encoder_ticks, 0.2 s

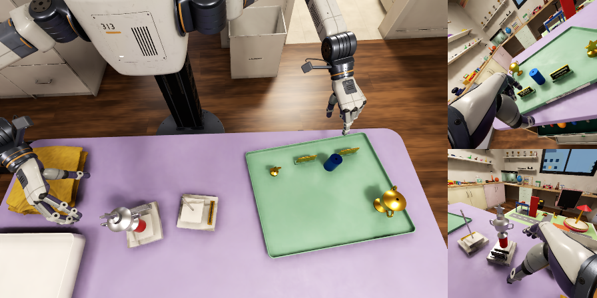R joints 78 61 -81 117 -114 33 -118, 554 -111 161, 5 61 -79, 96 19 21, 96, tips 15 -12 123, 21 106 124, 4 106 125, -13 107 122, -28 104 102. L joints 84 130 -101 116 82 -23 5, 315 614 86, 25 7 -97, -93 -25 -26, 48, tips 15 -4 124, 15 -90 126, 6 -43 74, -10 -40 66, -22 -39 59. Torso joints 595. Base. Camera 702 288 700, -44 -5 -89, 0 100 -6
2937,2741,1123,3377,754,2428,711,96,15,-12,123,21,106,124,4,106,125,-13,107,122,-28,104,102,3009,3522,901,3373,2982,1785,2106,48,15,-4,124,15,-90,126,6,-43,74,-10,-40,66,-22,-39,59,595,0,0,2048

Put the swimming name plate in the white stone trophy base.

2937,2741,1123,3376,755,2427,710,96,15,-12,123,21,106,124,4,106,125,-13,107,122,-28,104,102,3039,3511,893,3409,2789,1725,2334,48,15,-4,125,16,-90,126,6,-44,74,-10,-40,66,-21,-39,59,595,0,0,2048
